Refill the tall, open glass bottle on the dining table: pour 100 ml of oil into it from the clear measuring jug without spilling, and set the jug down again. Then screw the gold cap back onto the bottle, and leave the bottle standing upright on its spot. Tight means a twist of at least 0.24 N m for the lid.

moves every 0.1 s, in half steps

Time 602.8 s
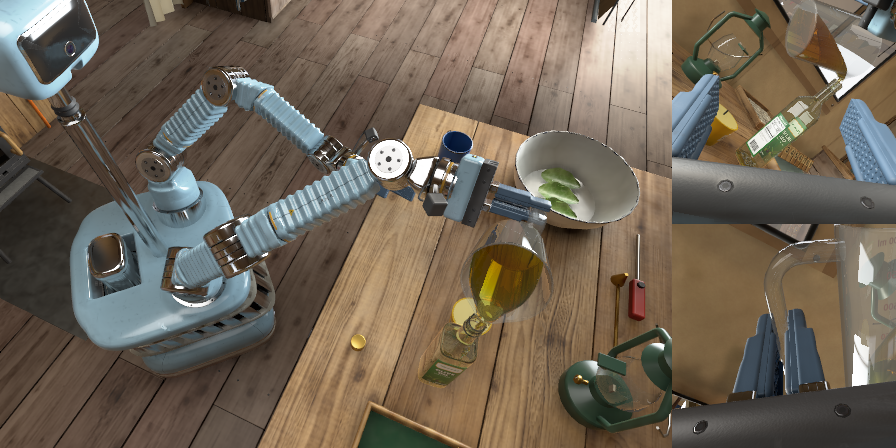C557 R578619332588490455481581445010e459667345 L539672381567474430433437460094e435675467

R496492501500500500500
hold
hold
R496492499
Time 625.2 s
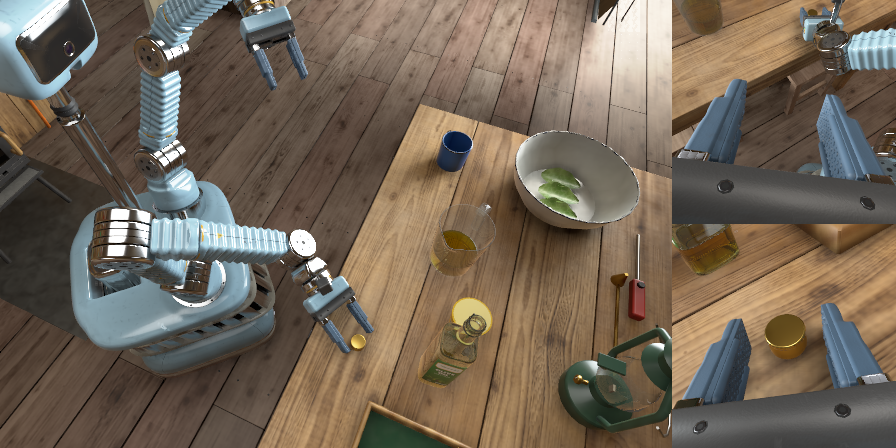C557 R518715315559540430423500436056e414655340 L480635421541560431412506453056e399655472

hold
hold
R498496501
hold
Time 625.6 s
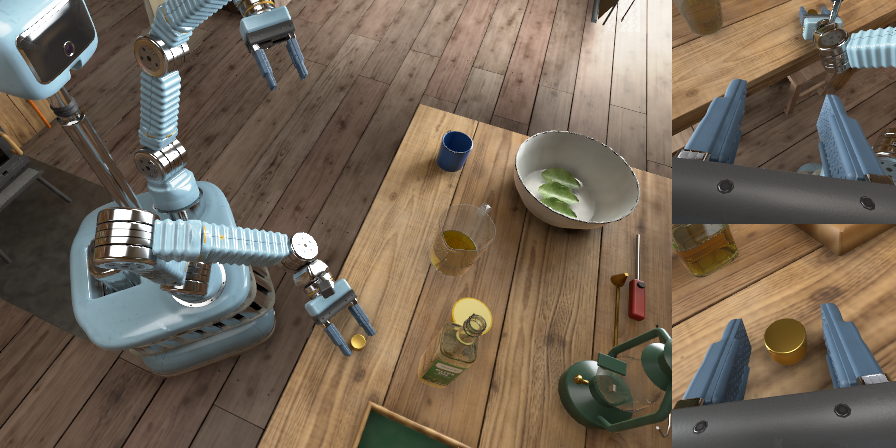C557 R519716314559540430423500436056e415655340 L480635421541560431412506453056e399655472

R498498501500500500486
R500498500
R501500498
R501500498
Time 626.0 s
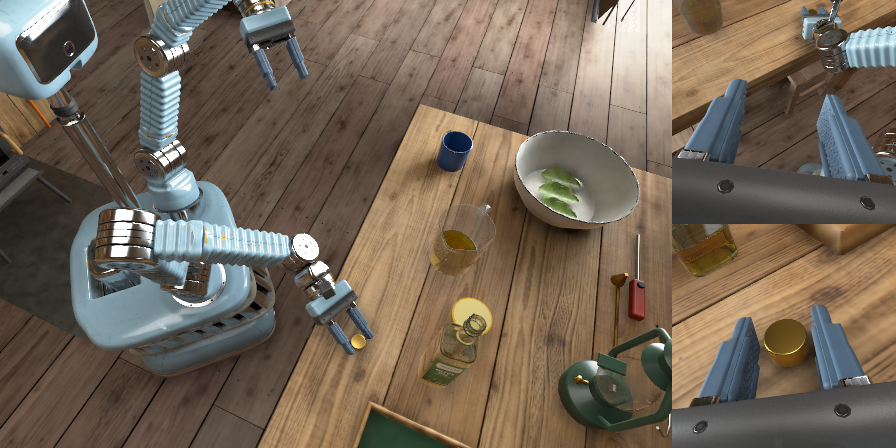C557 R519716314559541430423500436042e416655340 L480635421541560431412506453056e399655472

hold
R498496501
hold
R498496501500500500460
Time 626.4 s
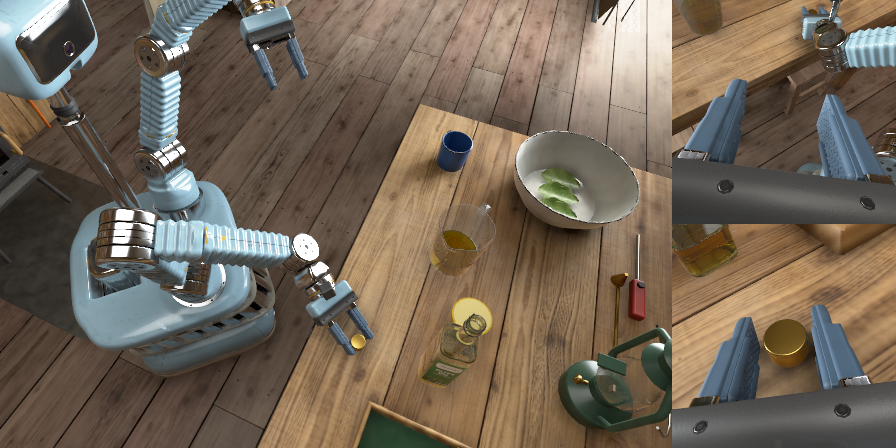C557 R520716314559540430423500436042e416655340 L480635421541560431412506453056e399655472

R498496501500500500460
R498496501500500500460
hold
hold
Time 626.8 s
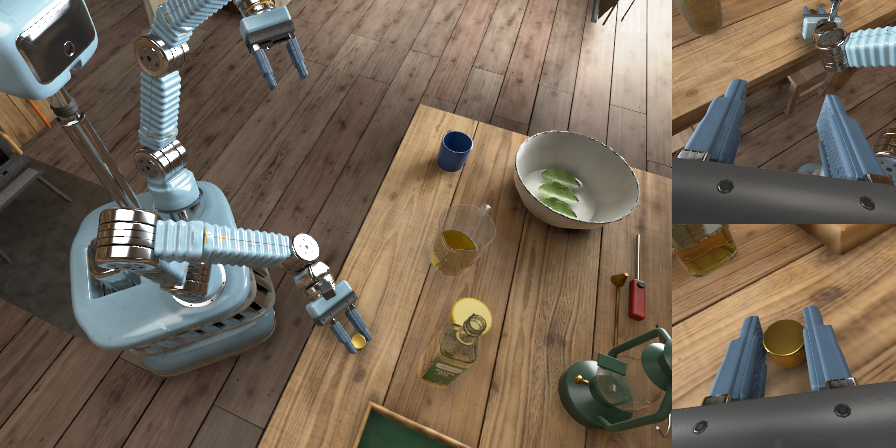C557 R520716314559541430423500436031e416655340 L480635421541560431412506453056e399655472

hold
hold
hold
R498494501
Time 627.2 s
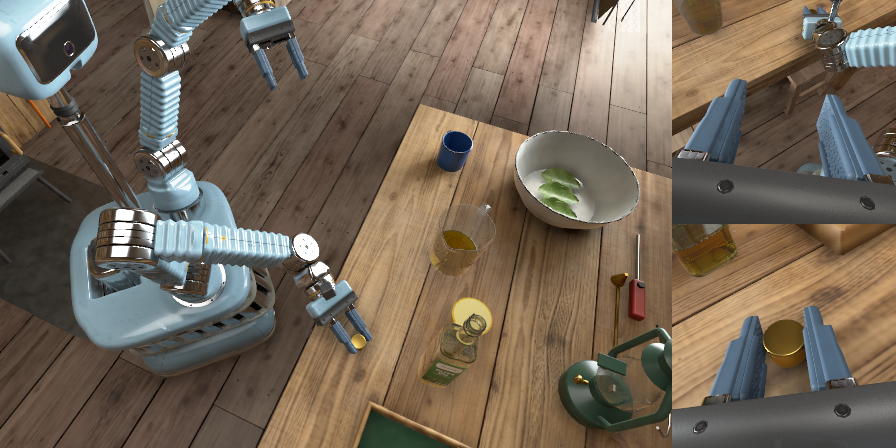C557 R520716314559541430423500436031e416655340 L480635421541560431412506453056e399655472

R498480501
R499462502
R501442502
R506428498500496500500
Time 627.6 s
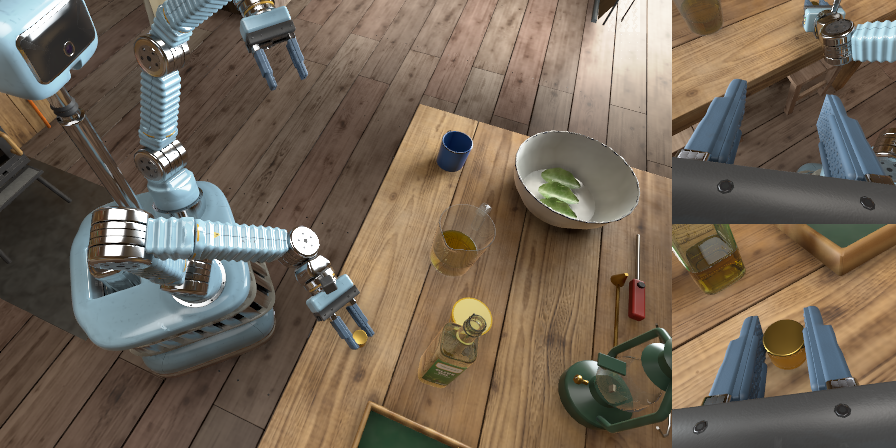C557 R520708314559541430424500435031e413655340 L480635421541560431412506453056e399655472

R517414495500492500500
R531400494499488498500
R542394493499484498500
R543392491500482500500
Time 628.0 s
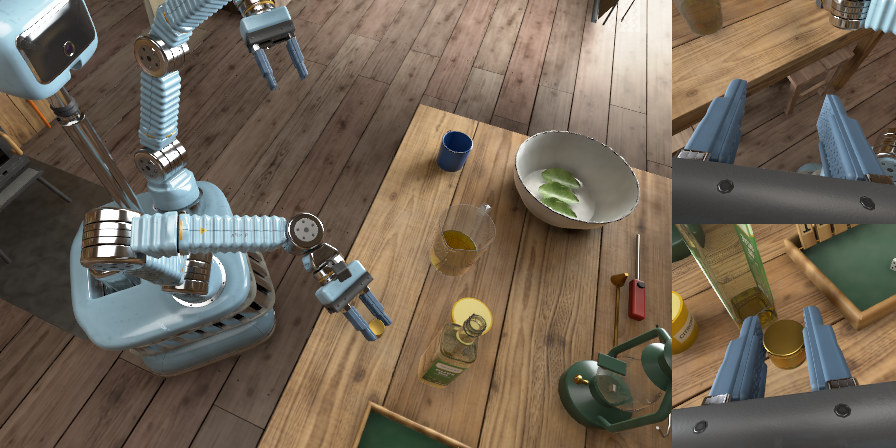C557 R528687312565541436430500428031e410655340 L480635421541560431412506453056e399655472

R541390491498484501500
R541388491498484499500
R543388491499484498500
R543390491499484498500
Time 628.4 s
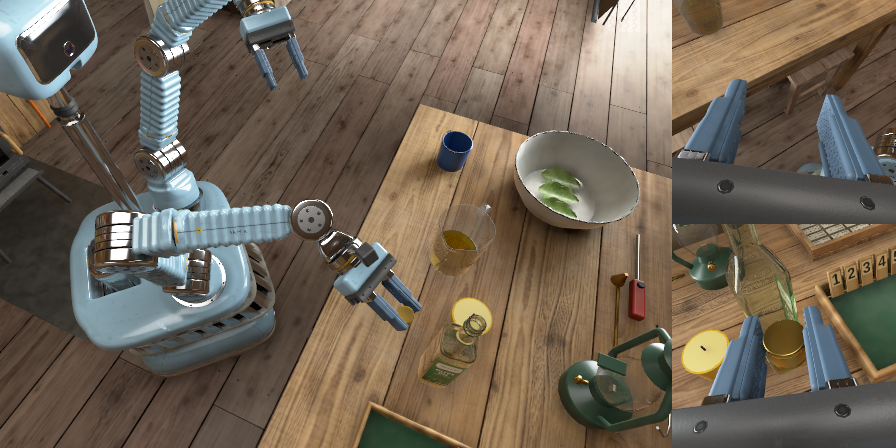C557 R537664310572542444439500421031e415655339 L480635420541560431412506453056e399655472

R541390491498484499500
R541392491498484499500
R539404492499486498500
R537424490499488498500
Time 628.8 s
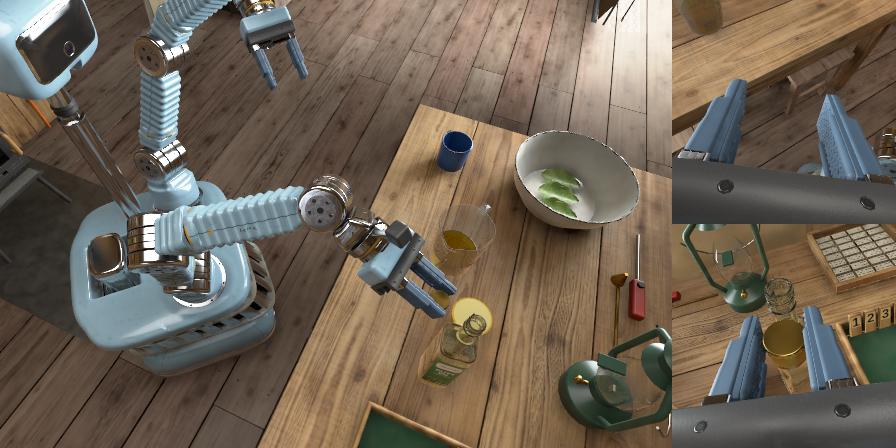C557 R546644308578541453448500414031e428656339 L480635420541560431412506453056e399655472

R535452485
R536480480498498499500
R538496478
R537500476
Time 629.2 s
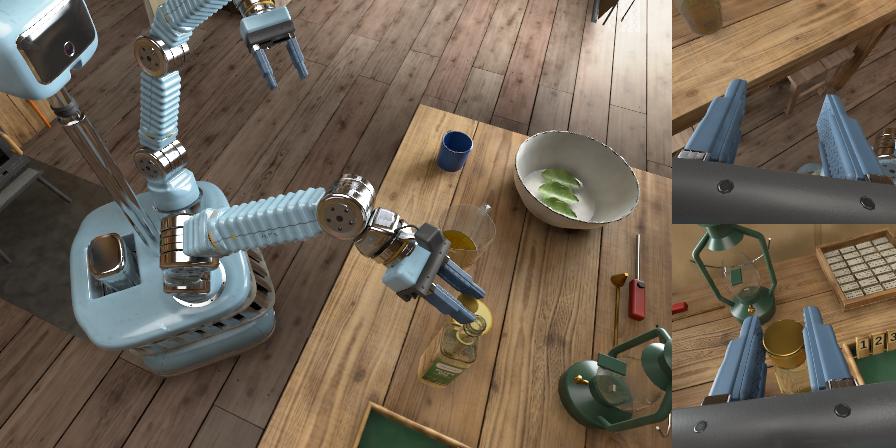C557 R554640304579541454450499413031e440659341 L480635420541560431412506453056e399655472

R534500479
R525498485
R513496493
hold
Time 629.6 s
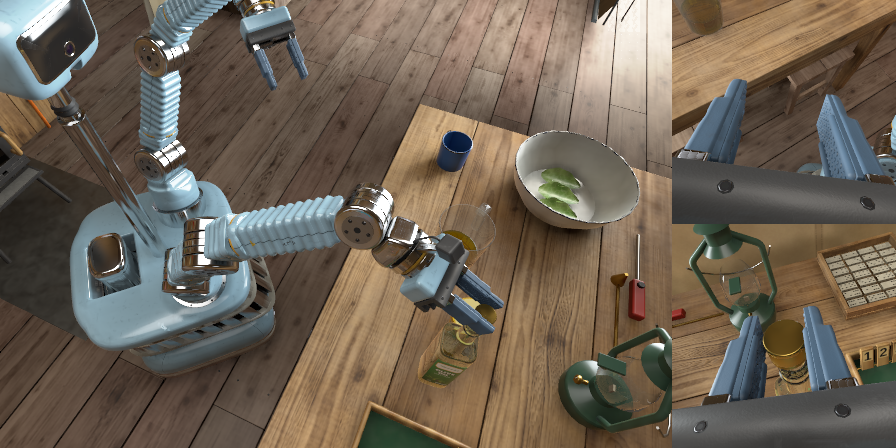C557 R559641301579541454450499413031e448662341 L481635420541560431412506453056e399655472

hold
hold
hold
hold
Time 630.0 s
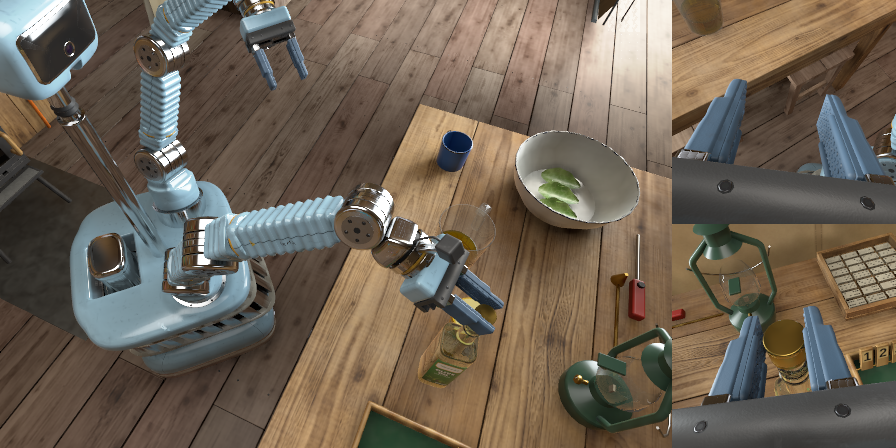C557 R559641301579541454450499413031e448662341 L480635420541560431412506453056e399655472

hold
hold
R494502502
R494510502
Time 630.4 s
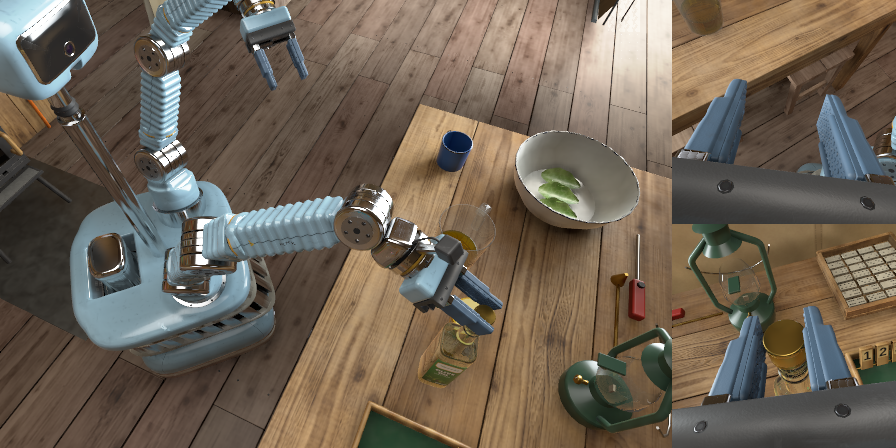C557 R559642301579540454450499414031e448662341 L481635420541560431412506453056e399655472

R494512500
R496514501
R496514501
R497514503
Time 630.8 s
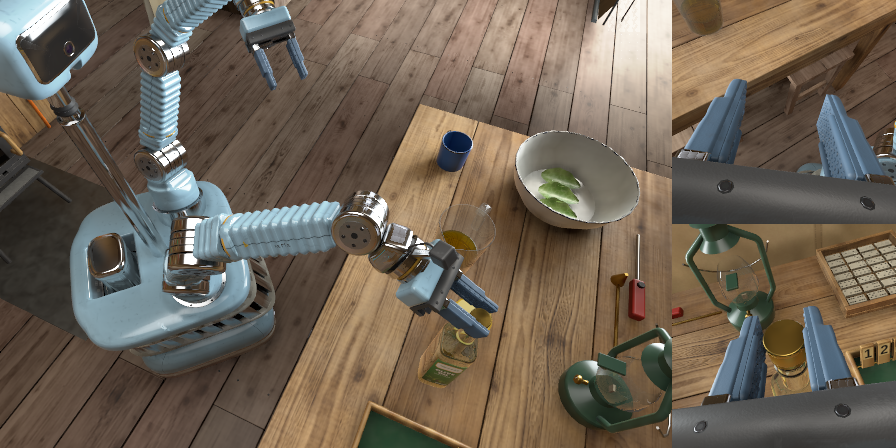C557 R559644301580539454450500413031e444660340 L480635421541560431412506453056e399655472

R499520502
R500526500
R502528499502510508500
R501526498503520510500
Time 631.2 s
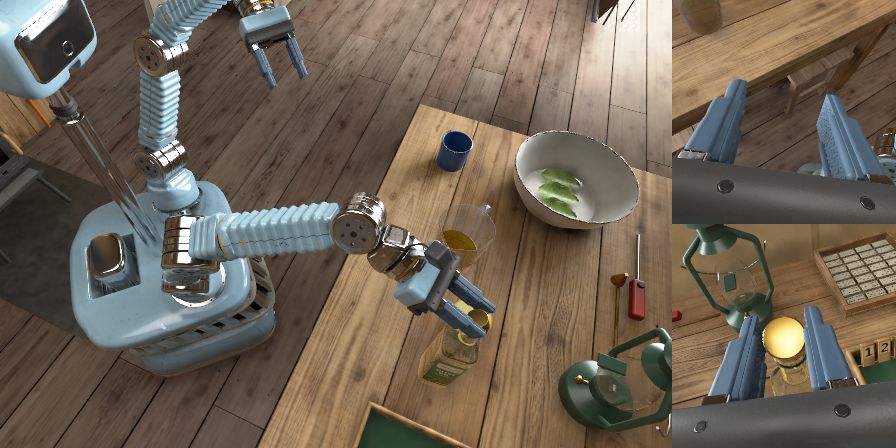C557 R558646301578538450446500416031e441660340 L480635421541560431412506453056e399655472

R501516496502528506500
R500516494503534505500
R500516494503534505500
R501516496502530506500
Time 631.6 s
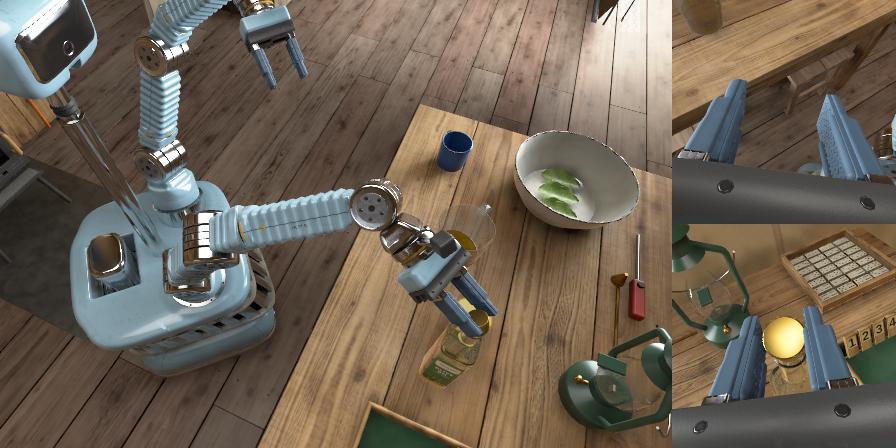C557 R558646301566538435430501429031e448661344 L480635421541560431412506453056e399655472

R499516496502522506500
R499516498503514505500
R499516498503508505500
hold
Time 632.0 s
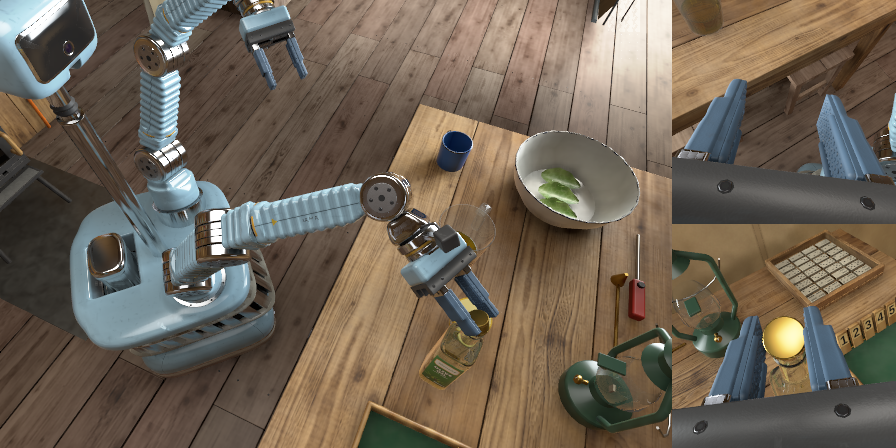C557 R558646301560538430424501435031e453663346 L480635421541560431412506453056e399655472

hold
hold
hold
hold
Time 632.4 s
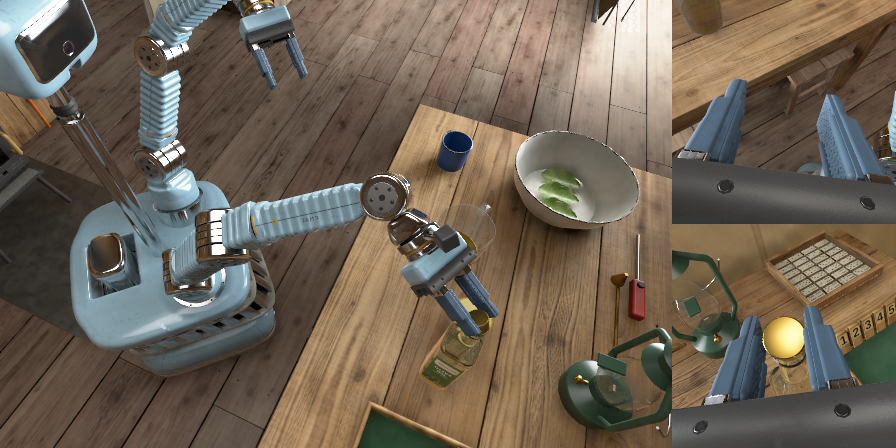C557 R558646301560538430424501435031e453663346 L480635421541560431412506453056e399655472

hold
hold
hold
hold
